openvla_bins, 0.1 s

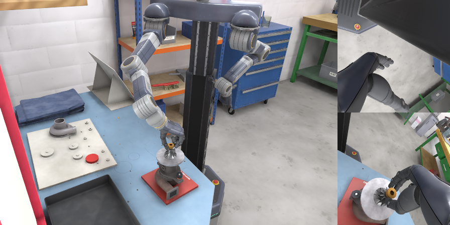R 10 130 1095, -3 86 51, 91 -19 38, 22, tips 15 28 124, 24 65 125, 7 65 124, -10 41 66, -21 39 59. L 372 -109 1642, 65 -24 72, 31 -79 -54, 96, tips 15 12 123, 21 -106 124, 4 -106 125, -13 -107 122, -28 -104 102. Base. Camera 869, 3 -86 -50

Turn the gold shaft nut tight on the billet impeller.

128 128 128 127 151 142 4 128 133 126 128 125 127 128 126 127 128 128 128 128 128 128 128 128 128 128 128 128 255 128 128 128 128 128 128 128 128 128 128 128 128 128 128 128 128 128 128
